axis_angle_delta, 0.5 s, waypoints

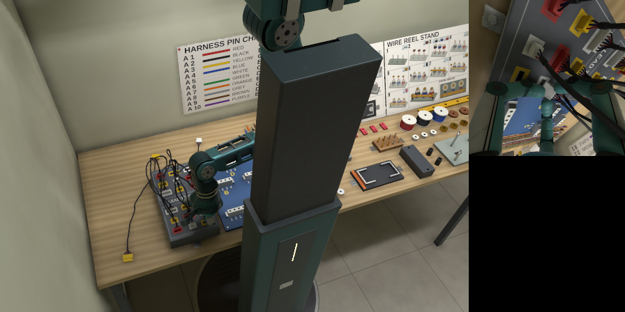R 90 181 839, 41 -1 -91, 91 -3 41, 18, tips 0 -12 136, 18 10 140, -17 10 140. Base. Camera -630 386 1924, 61 -26 -75, -38 -93 2

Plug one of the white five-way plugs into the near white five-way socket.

position: -0.8 0.1 -0.4; rotation: -0.18 -0.98 0.10 7.9; gripper: 0.3; thumb: 0.0 0.0 0.0; index: -2.9 -1.7 -2.8; middle: 2.8 -1.6 -2.8
base: 0.0 0.0 0.0
